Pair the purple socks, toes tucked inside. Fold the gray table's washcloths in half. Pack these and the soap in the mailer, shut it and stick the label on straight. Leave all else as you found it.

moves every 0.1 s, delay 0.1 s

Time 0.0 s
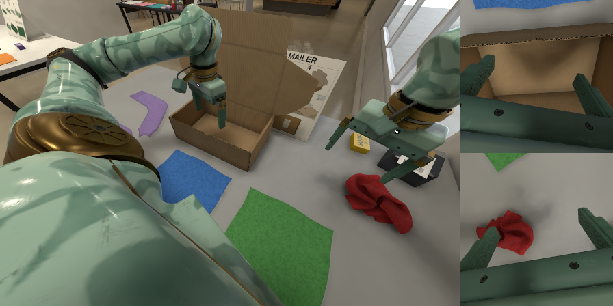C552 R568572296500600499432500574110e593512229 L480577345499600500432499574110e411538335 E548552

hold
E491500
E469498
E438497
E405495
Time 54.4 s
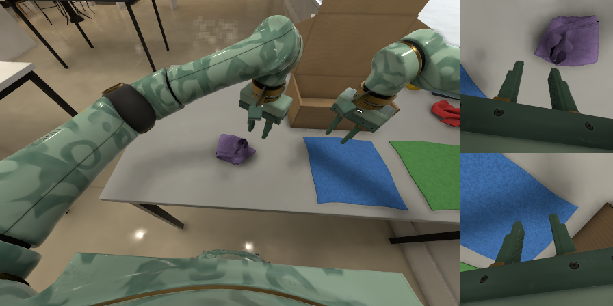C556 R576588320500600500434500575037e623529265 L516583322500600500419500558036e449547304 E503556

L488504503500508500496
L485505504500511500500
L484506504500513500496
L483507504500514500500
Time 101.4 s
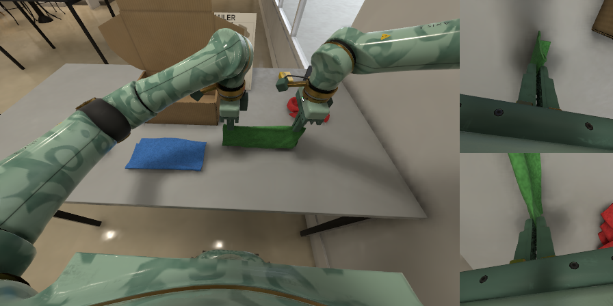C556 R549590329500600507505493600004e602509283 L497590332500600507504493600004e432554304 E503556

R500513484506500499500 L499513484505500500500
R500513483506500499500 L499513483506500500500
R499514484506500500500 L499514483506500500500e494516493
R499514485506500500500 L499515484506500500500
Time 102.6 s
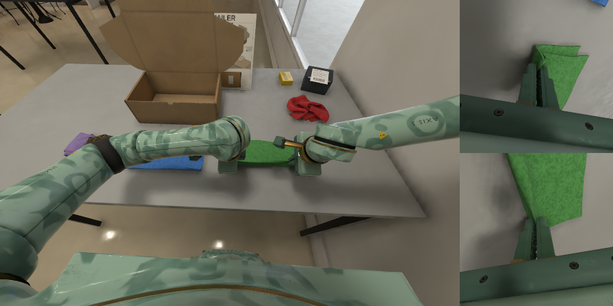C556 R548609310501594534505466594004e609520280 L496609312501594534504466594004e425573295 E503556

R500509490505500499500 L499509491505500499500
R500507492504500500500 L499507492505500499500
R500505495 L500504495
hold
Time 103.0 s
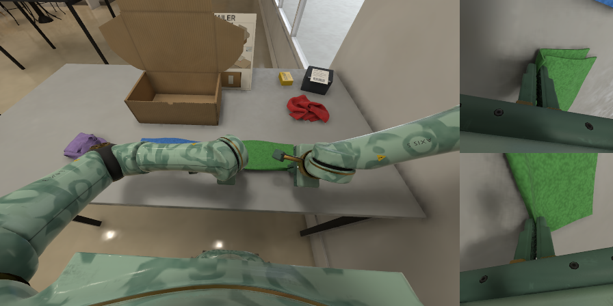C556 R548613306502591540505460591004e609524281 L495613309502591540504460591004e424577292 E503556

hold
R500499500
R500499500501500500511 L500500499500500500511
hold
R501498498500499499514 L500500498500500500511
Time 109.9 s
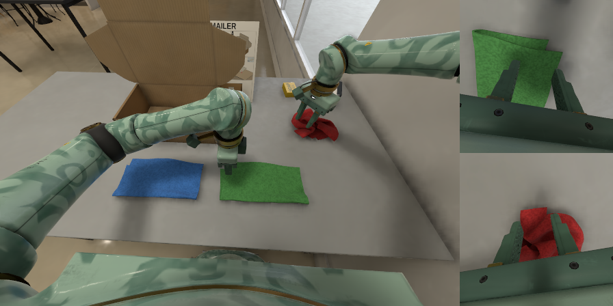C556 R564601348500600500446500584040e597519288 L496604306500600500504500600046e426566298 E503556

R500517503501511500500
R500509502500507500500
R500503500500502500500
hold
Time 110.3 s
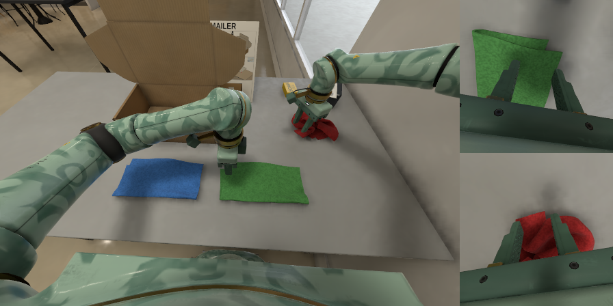C556 R564607349501600500459500591040e595523290 L496603306500600500504500600046e426566298 E503556

hold
hold
R500501500
R500503500
R499504499
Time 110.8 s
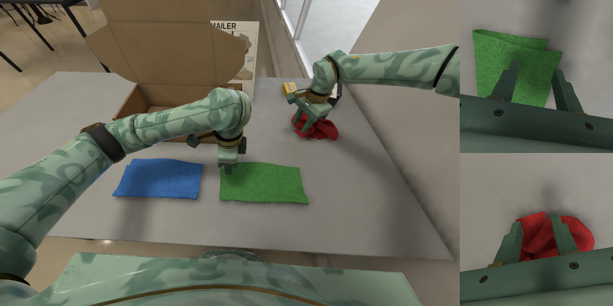C556 R564607349501600500458500591040e596524290 L496603306500600500504500600046e426567298 E503556

R499504499
R500504499
R500504500
R500504500
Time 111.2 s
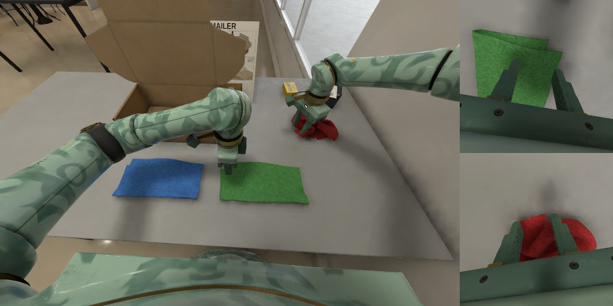C556 R564609349501600500458500591040e595525291 L496603306500600500504500600046e426567298 E503556

R500503499
R500503499
R500504500
R499504500500500501500
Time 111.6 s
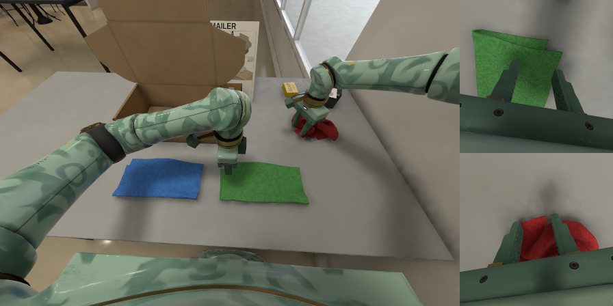C556 R564611349501600500458500591040e595526291 L496603306500600500504500600046e426567299 E503556

R499504499
R500504499
R500504500
R499503500500500500497
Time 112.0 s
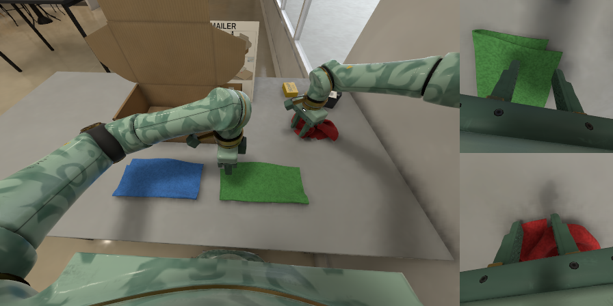C556 R564613349500600500458500591040e595527291 L496603306500600500504500600046e426567299 E503556

R500503500
R500502499
hold
hold
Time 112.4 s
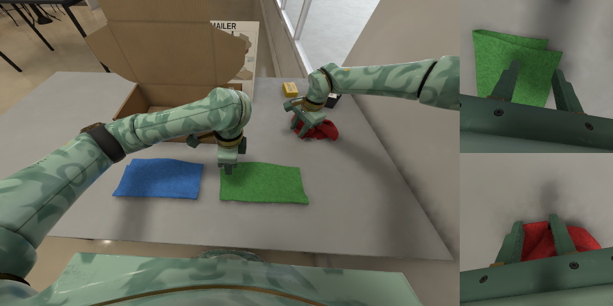C556 R563615349500600500458500591037e595528291 L496603306500600500504500600046e426566298 E503556

R500499500
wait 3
R500502499
R500504499
R500504500
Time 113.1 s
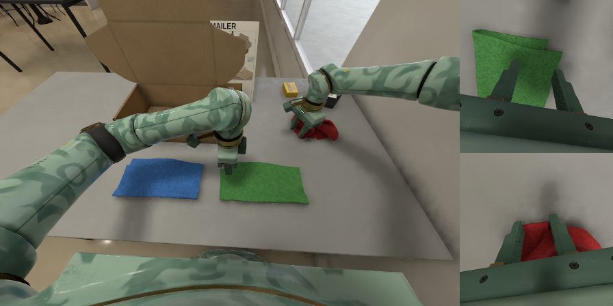C556 R563616349500600500458500591037e595529291 L496603306500600500504500600046e426567299 E503556

R500504500
hold
hold
R500503499
R500503499500500500497
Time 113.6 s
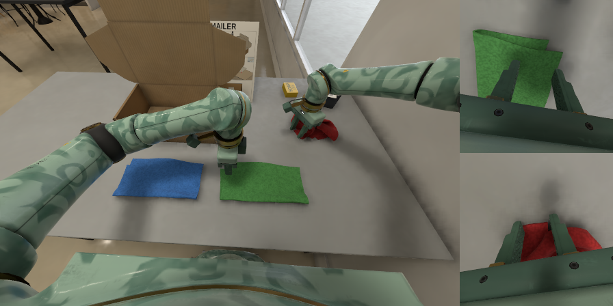C556 R564616349500600500458500591037e594529292 L496604306500600500504500600046e426567299 E503556

hold
hold
hold
R500503500501500501495
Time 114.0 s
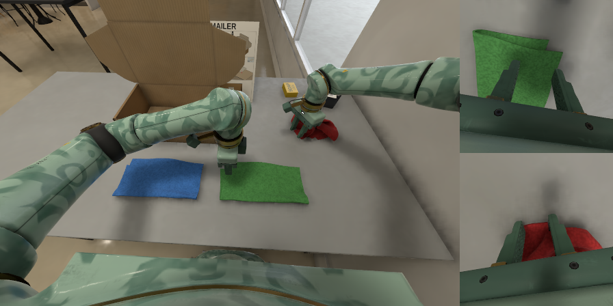C556 R564616349501600500458501591034e594529292 L496603306500600500504500600046e426567299 E503556

hold
R500503500500499501497
hold
R500503500501500500495
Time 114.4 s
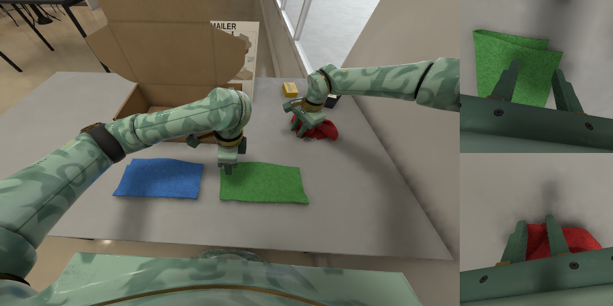C556 R564616349500600500458500591026e594529292 L496603306500600500504500600046e426567299 E503556

hold
R500503499500500500497
hold
R500503500500500501495
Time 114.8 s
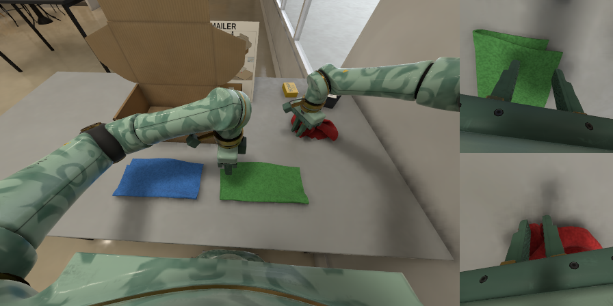C556 R564616349501600500458500591019e594529292 L496603306500600500504500600046e426567299 E503556

hold
R500502499500500501497
R500503499
R500503500501500500497
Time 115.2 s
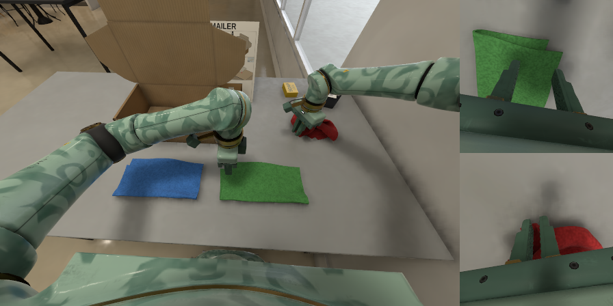C556 R564616349500600500458500591011e594529292 L496603306500600500504500600046e426567299 E503556

hold
R500503499500500500497
hold
R500503499
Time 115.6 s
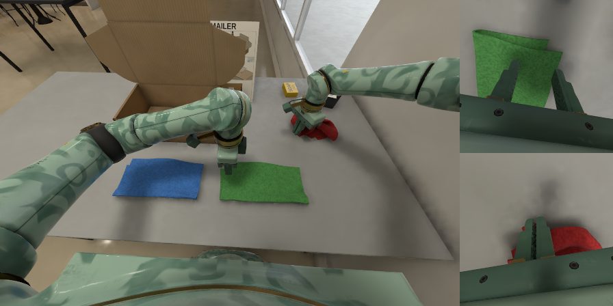C556 R563616349500600501458500591003e595529292 L496603306500600500504500600046e426567299 E503556

hold
hold
R500503499500500501490
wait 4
R500495499
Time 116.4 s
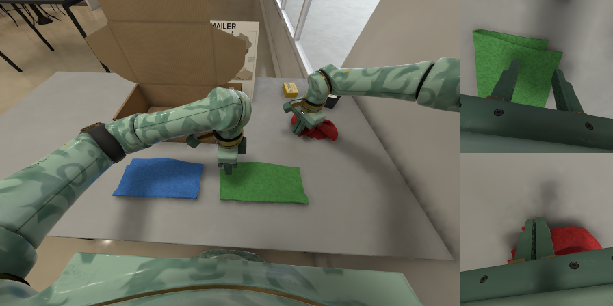C556 R563616349500600501458499591003e595529292 L496603306500600500504500600046e426567299 E503556

R499490499499500500500
R498485498
R497481498
R497478497
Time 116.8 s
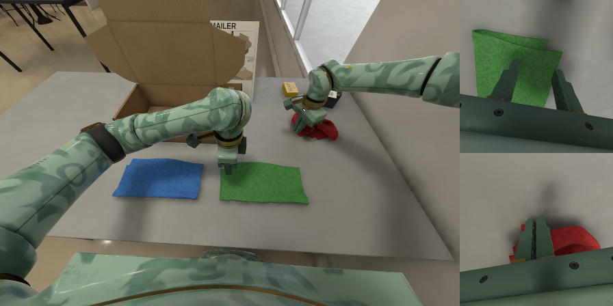C556 R563612349500600500458500591003e595527291 L496603306500600500504500600046e426566298 E503556

R496477497
R494476496
R493475495
R492475494
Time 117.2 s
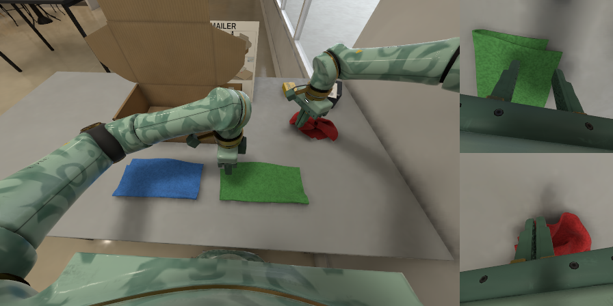C556 R561602348500600500458500591003e596521290 L496603306500600500504500600046e426566298 E503556

R492476494
R491477494
R490478493
R490480493
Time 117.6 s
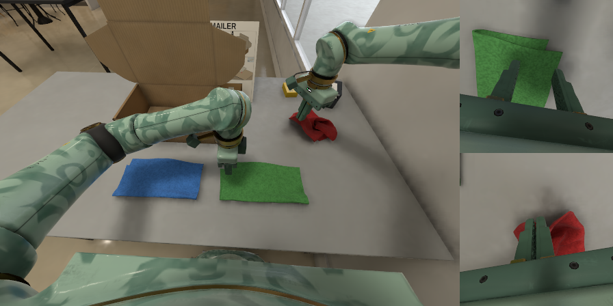C556 R557592345500600500458500591003e596514288 L496603306500600500504500600046e426566299 E503556

R491482493
R491484494
R492487495
R495493497
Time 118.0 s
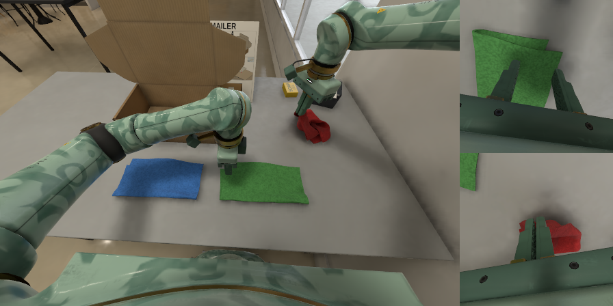C556 R553584342500600500458500591003e596509287 L496603306500600500504500600046e426566299 E503556

hold
hold
hold
hold
R500493498501500501500
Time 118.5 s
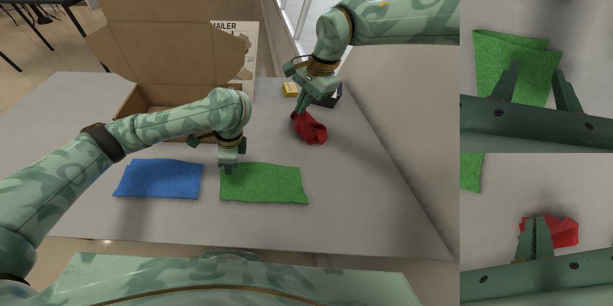C556 R552582342500600500458500591003e595508286 L496603306500600500504500600046e426566298 E503556

R499485497502500503500
R498480496502500504500
R498479495502499504500
R497476496503499504500
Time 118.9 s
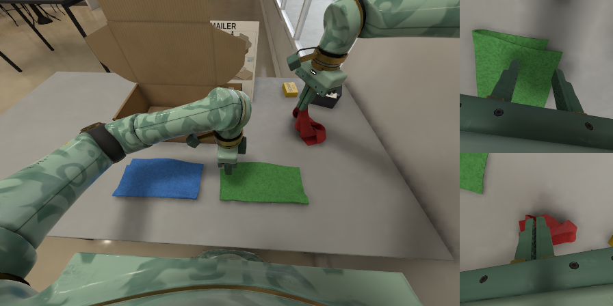C556 R552577341496600502458497591003e598507284 L496603306500600500504500600046e426566299 E503556

R497474495503500505500
R497472495504500505500
R496471495504500505500
R496470495504500506500
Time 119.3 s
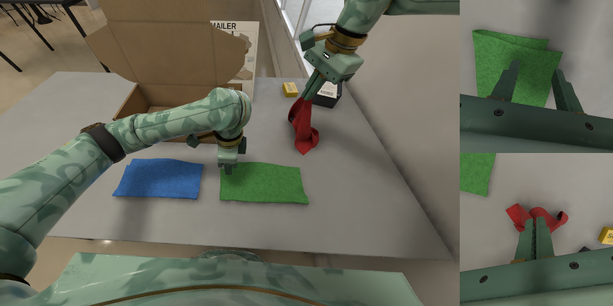C556 R550565339489599507458489590003e602503279 L496603306500600500504500600046e426567298 E503556

R496469496504500506500
R497468496504500506500e507491488
R496467495504500507500e507490487
R495468495505500508500
